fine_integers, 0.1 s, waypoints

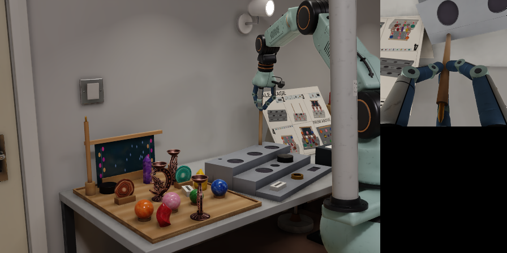R 629 -219 240, 19 -8 -98, 48 87 2, 9, tips 0 -9 146, 12 6 145, -13 7 145. Base. Camera -583 952 469, 81 -55 -18, -56 -83 -2
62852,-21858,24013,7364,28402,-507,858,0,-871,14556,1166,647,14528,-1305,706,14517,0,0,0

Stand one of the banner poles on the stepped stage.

62848,-21858,23704,7337,28257,-539,0,0,147,13972,-290,-77,13690,79,-11,13725,0,0,0
